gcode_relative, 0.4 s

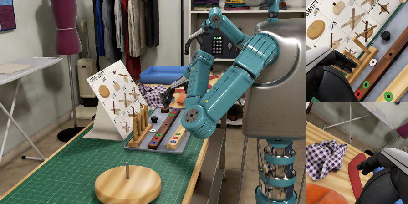R 505 -335 277, 0 0 -100, 98 -20 0, 96, tips 15 -12 123, 21 106 124, 4 106 125. L 380 161 152, -3 0 -100, -100 0 3, 96, tips 15 12 123, 21 -106 124, 4 -106 125. Base. Camera -201 1489 624, 45 -84 -30, -89 -46 -3

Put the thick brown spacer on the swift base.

T2 G91 G1 X6.6 Y-15.7 Z-4.9 A-0.3 B1.5 C-3.6 S96.0
